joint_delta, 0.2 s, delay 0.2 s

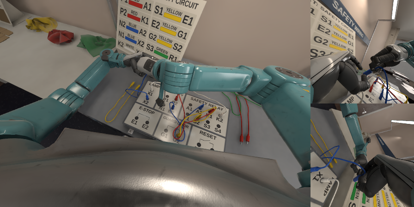R joints 76 15 -84 122 18 -77 30, 441 74 1016, 59 -4 -81, 37 90 23, 0, tips 18 36 106, 19 53 109, 6 45 63. L joints 42 27 -34 70 130 -78 -25, 454 80 997, -62 -75 -24, -65 66 -37, 10, tips 17 -30 107, 18 -64 108, 6 -44 73. Torso joints 320. Base. Camera 125 9 1354, 44 6 -90, 14 -99 0

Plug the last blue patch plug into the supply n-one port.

R493508511531531446543500t501507497i502493496m500500500 L585497472400459408462499t500500500i500500500m500500501
